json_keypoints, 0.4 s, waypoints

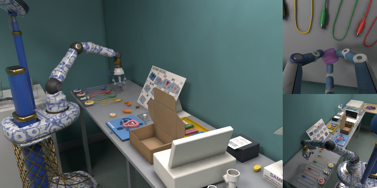R 615 -9 970, 1 0 -100, 54 84 1, 34, tips 0 -25 146, 21 12 146, -22 13 146. Base. Camera -684 -1743 1657, 62 71 -34, 74 -67 -5
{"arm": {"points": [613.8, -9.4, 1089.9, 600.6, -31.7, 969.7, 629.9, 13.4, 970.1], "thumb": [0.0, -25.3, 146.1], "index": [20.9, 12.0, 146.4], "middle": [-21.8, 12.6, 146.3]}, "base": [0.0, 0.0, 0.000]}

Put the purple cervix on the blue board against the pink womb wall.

{"arm": {"points": [603.5, -13.9, 1089.6, 593.6, -30.3, 969.6, 614.8, 2.3, 969.7], "thumb": [0.0, -15.9, 142.4], "index": [9.0, 5.0, 140.7], "middle": [-9.7, 5.1, 140.5]}, "base": [0.2, 0.2, 0.000]}
